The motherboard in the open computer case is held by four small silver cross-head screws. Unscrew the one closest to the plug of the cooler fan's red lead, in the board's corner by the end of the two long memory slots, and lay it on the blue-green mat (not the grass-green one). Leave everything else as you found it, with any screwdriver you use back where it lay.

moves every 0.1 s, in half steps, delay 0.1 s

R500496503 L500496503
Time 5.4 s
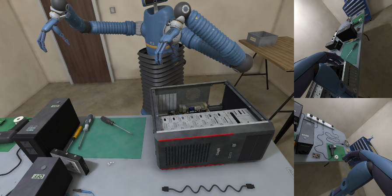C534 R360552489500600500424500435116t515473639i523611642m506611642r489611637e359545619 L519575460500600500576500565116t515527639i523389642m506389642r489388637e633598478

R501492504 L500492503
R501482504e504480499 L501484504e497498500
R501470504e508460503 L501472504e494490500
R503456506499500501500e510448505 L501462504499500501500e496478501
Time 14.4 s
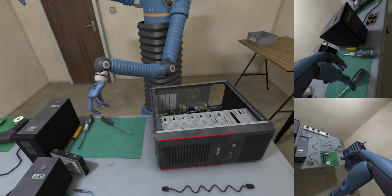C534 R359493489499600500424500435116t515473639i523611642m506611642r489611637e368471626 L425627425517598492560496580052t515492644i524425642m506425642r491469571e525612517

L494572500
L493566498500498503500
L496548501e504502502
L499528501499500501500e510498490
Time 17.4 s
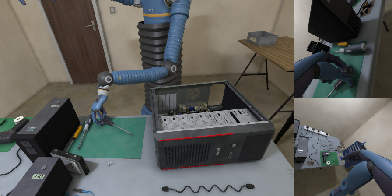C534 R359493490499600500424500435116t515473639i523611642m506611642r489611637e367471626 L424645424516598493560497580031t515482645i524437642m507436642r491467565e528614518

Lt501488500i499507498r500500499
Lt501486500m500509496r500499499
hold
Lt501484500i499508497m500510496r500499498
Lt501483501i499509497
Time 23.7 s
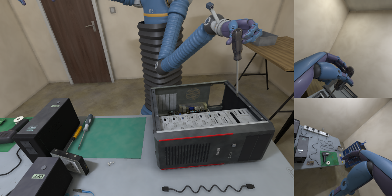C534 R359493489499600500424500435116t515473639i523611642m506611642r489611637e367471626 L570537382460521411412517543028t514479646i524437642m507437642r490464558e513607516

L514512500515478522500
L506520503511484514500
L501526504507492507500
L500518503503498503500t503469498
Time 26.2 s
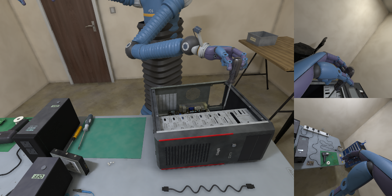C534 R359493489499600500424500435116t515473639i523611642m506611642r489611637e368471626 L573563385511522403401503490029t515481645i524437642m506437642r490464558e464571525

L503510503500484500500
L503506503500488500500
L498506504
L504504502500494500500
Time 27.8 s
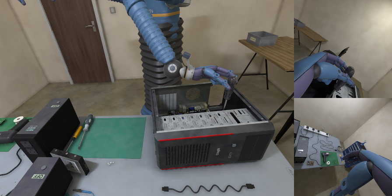C534 R359493489499600500424500435116t515473639i523611642m506611642r489612637e367471626 L572580385557522421418503442029t515481645i524437642m507437642r490464558e478485487

hold
hold
hold
L507496504499514501500
L511498506497528503500t500483500m499512494
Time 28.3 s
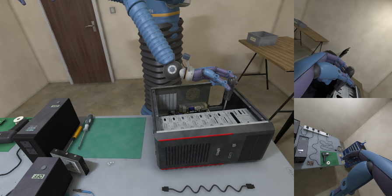C534 R359493489499600500424500435116t515473639i523611642m506611642r489612637e367471626 L572580385556522420418503443029t515481645i524437642m507437642r490464558e476486487

L510498510497536503500e445562541
L508496509497540500500e441586548
L507494507499542499500e445606552
L507496507500538500500e455608548
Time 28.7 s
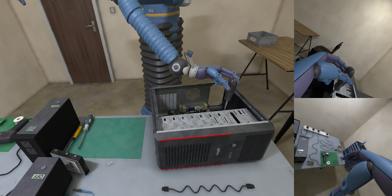C534 R359493489499600500424500435116t515473639i523611642m506611642r489612637e367471626 L572580385532521408405502468029t515481645i524437642m506437642r490464558e463503498

L507496507500530500500e479574525
L510496507500526500500e504520496
Re502502493 L511496506500528500500e526472467
L508492503500528500500e537452457
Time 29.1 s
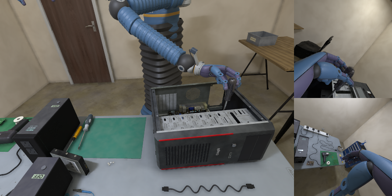C534 R359493489500600500424500435116t515473639i523611642m506611642r489612637e368471625 L573581385511522403401502489029t515481645i524437642m506437642r490464558e463507498

L508498503500536500500
L510496502500548500500
L510498502500554500500
L506498503500542500500
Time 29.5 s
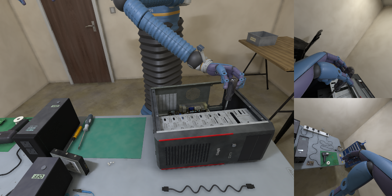C534 R359493489499600500424500435116t515473639i523611642m506611642r489612637e367471626 L573581385482522404402502519029t515481645i524437642m506437642r490464558e476499486

L504498504500530500500
L504494504500524500500
R500496506 L506494503500522500500
R500496506 L507494502499520499500e520530484
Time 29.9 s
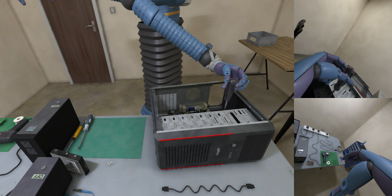C534 R359493489499600500424500435116t515473639i523611642m506611642r489612637e367471626 L573581385461522410408501540029t515481645i524437642m506437642r490464558e483499480

L508494500499520499500e488590508
L507494502500520500500e459654538
L504494502500518500500e463690554
L499496501497518500500e480678555
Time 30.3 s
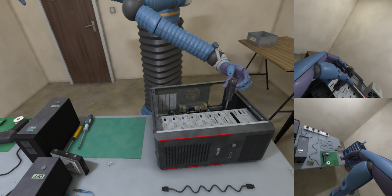C534 R359493489499600500424500435116t515473639i523611642m506611642r489612637e367471626 L573581386449523417415501553029t515481645i524437642m506437642r490464558e478526486

L499498501499518501500e506630533
L503496500499516501500e517576512
R504494504 L506494500499516501500e523552501
L504496502499516501500e524548499
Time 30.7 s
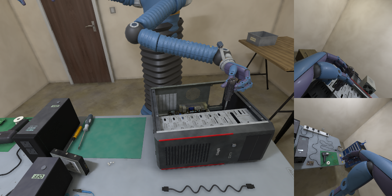C534 R359493489499600500424500435116t515473639i523611642m506611642r489612637e367471626 L573581385438522424423501563029t515481645i524437642m506437642r490464558e481546490

L504496502497516500500e526544498
R498498504 L503496500499522499500e534544493
L504496496500540500500
L509496495500558500500
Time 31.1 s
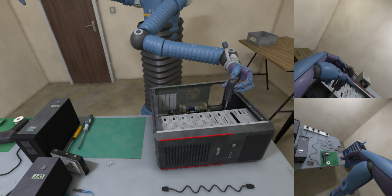C534 R359493489499600500424500435116t515473639i523611642m506611642r489612637e367471626 L572582385427522435434501575029t515481645i524437642m506437642r490464558e490556487

L512498492499568501500
L512496489499572501500e634572465
L510494490499572501500e645594485
L504496493499570499500e645586493
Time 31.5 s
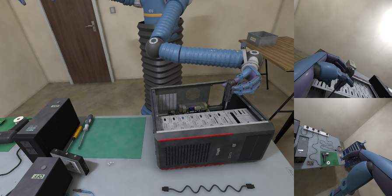C534 R360493489499600500424499435116t515473639i523611642m506611642r489612637e367471626 L573582385405522477477501597029t515481645i524437642m506437642r490464558e517571480

L502496496500556500500e615548491
L500494497499538501500e580522491
L499494499499518501500
L499496501500506500500
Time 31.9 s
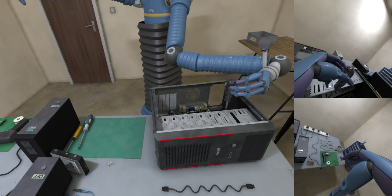C534 R360493489499600500424500435116t515473639i523611642m506611642r489612637e367471626 L573582385403522513513501599029t515481645i524437642m506437642r490464558e534578478

hold
hold
L501504504499492501500
L501510507499486501500
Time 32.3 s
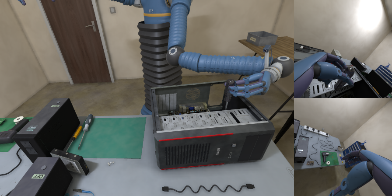C534 R359493489500600500424500435116t515473639i523611642m506611642r489612637e367471626 L573582385403522513514501599029t515481645i524437642m506437642r490464558e534579479

L498514510497484500500
L498512510497486500500
L498506507499492501500
hold
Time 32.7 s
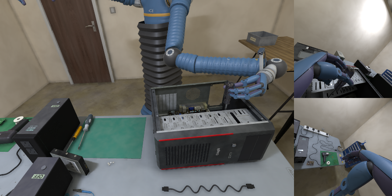C534 R359493489499600500424500435116t515473639i523611642m506611642r489612637e367471626 L573586386402521502503503600029t515481645i524437642m506437642r490464558e529581481

hold
L500496503
hold
hold
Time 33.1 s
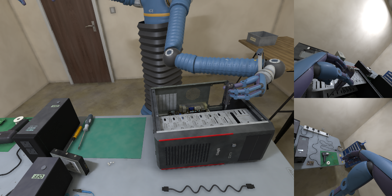C534 R360493489499600500424500435116t515473639i523611642m506611642r489612637e367471626 L573586386402521502503503600029t515481645i524437642m506437642r490464558e529581481

L497496503
hold
hold
Lt500482500i499510496
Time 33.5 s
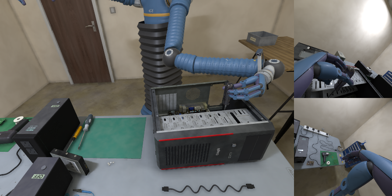C534 R359493489499600500424500435116t515473639i523611642m506611642r489612637e367471626 L573586386402521502503503600029t515481645i524437642m506437642r490464558e529581482

hold
L503496503499500501500
L501500504497500503500e508512506
L500504503e510518510
